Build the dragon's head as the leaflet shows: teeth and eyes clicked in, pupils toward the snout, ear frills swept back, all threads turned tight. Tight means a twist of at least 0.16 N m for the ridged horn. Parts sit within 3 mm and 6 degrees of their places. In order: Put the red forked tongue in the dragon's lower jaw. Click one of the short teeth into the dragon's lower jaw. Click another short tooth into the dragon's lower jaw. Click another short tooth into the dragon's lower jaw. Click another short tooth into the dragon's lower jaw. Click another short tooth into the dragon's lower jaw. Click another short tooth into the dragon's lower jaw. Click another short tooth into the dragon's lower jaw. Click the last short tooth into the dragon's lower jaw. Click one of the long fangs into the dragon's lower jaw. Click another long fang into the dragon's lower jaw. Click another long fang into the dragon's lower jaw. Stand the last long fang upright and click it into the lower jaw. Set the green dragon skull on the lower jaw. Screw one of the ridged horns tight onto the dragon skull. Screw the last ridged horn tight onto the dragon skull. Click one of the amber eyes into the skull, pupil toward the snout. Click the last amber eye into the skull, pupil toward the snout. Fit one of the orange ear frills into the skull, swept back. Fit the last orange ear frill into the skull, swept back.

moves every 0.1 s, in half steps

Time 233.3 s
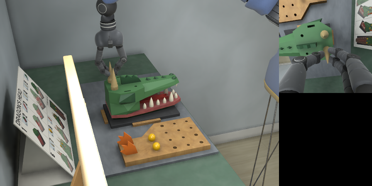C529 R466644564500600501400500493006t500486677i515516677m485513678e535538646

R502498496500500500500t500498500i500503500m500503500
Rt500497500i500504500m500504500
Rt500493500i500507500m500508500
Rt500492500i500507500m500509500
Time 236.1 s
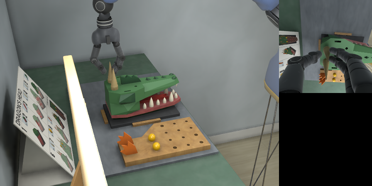C529 R463642563500600500593500536021t500478677i515521678m485521678e549509624

R504498495500402500500e495506496
R504498495500402500500e495508499
R506496494500402500500e495504499
R507498496500404500500e494506501
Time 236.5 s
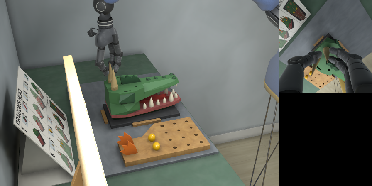C529 R464642562500600500546500589021t500478677i515521678m485521678e549509624

R507506496500414500500e483522515
R506514499500430500500e473538525
R504512500500460500500e479530520
R502504499500486500500e487516505
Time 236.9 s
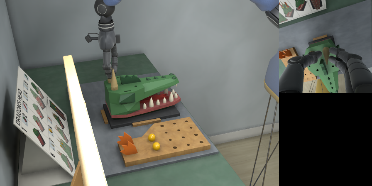C529 R464645563500600500506500600021t500478677i515521678m485521678e546513628

hold
hold
hold
hold
